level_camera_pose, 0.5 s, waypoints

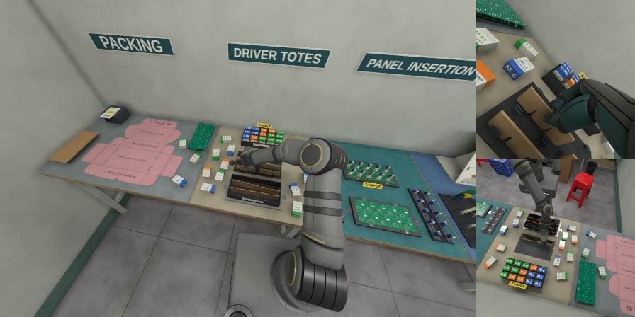R 49 693 555, 4 98 17, 9 -17 98, 0, tips 14 33 103, 18 43 105, 7 42 105. Base. Camera 751, 0 78 62, 100 0 0
R512673389504598517509483598000t500500500i500500500m500500500 B500500500

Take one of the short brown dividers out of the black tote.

R512677389505599515509484598000t501524487i498484491m497489493
